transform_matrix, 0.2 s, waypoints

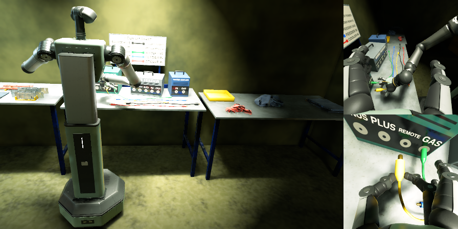R 613 -66 941, 69 -8 -72, 17 -95 27, 15, tips 0 -19 144, 23 76 146, 0 13 146, -23 76 146. L 489 62 1319, -5 -99 -15, -100 6 -6, 126, tips 0 76 145, 23 -74 147, 0 -74 147, -23 -74 147. Base. Camera -1596 -407 1669, 90 -14 -41, -12 -99 7
right matrix: 0.705 0.172 0.688 0.613 0.310 -0.947 -0.082 -0.066 0.638 0.271 -0.721 0.941; gripper: 0.015; thumb: 0.000 -0.019 0.144; index: 0.023 0.076 0.146; middle: 0.000 0.013 0.146; ring: -0.023 0.076 0.146
left matrix: -0.064 -0.997 -0.051 0.489 -0.143 0.059 -0.988 0.062 0.988 -0.056 -0.146 1.319; gripper: 0.126; thumb: 0.000 0.076 0.145; index: 0.023 -0.074 0.147; middle: 0.000 -0.074 0.147; ring: -0.023 -0.074 0.147
base: 0.000 0.000 0.000

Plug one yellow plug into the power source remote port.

right matrix: 0.725 0.061 0.686 0.636 0.241 -0.955 -0.170 -0.071 0.645 0.289 -0.707 0.925; gripper: 0.000; thumb: 0.000 -0.004 0.139; index: 0.023 0.076 0.145; middle: 0.000 -0.007 0.137; ring: -0.023 0.076 0.145
left matrix: -0.065 -0.997 -0.051 0.489 -0.142 0.059 -0.988 0.063 0.988 -0.057 -0.146 1.319
